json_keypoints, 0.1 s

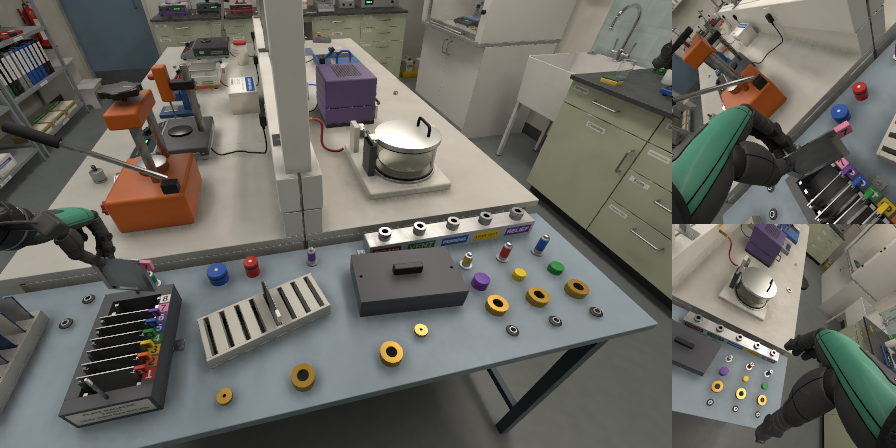R 428 -415 548, 0 0 -100, 100 0 0, 96, tips 15 -12 123, 21 106 124, 4 106 125, -13 107 122, -28 104 102. L 482 393 235, 6 -4 -100, -99 9 -6, 0, tips 15 -41 124, 23 -53 125, 5 -53 124, -10 -43 56, -22 -42 51. Base. Head -2 41. Camera 85 -3 648, 75 -3 -66, -4 -100 0
{"right": {"points": [428.3, -415.2, 667.5, 370.2, -415.0, 547.5, 486.2, -414.9, 547.5], "thumb": [15.0, -12.0, 123.1], "index": [21.1, 105.6, 124.2], "middle": [4.0, 106.3, 125.3], "ring": [-12.5, 106.7, 121.6], "little": [-28.1, 104.4, 102.2]}, "left": {"points": [475.2, 398.2, 354.4, 472.4, 394.3, 234.0, 492.2, 392.5, 235.3], "thumb": [14.7, -41.0, 123.8], "index": [23.2, -52.7, 125.1], "middle": [5.4, -52.9, 124.3], "ring": [-9.8, -43.0, 55.8], "little": [-22.0, -41.5, 51.0]}, "base": [0.0, 0.0, 0.000], "head": [-0.037, 0.716]}

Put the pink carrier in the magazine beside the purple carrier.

{"right": {"points": [428.3, -414.9, 667.6, 370.2, -414.8, 547.6, 486.2, -414.7, 547.6]}, "left": {"points": [473.9, 432.7, 341.0, 473.1, 427.3, 220.7, 492.9, 429.7, 222.1], "thumb": [17.2, -59.4, 116.0], "index": [21.1, -43.0, 121.2], "middle": [5.6, -45.6, 120.4], "ring": [-9.9, -43.5, 55.6], "little": [-21.7, -41.7, 50.8]}, "base": [0.1, -0.1, 0.000]}
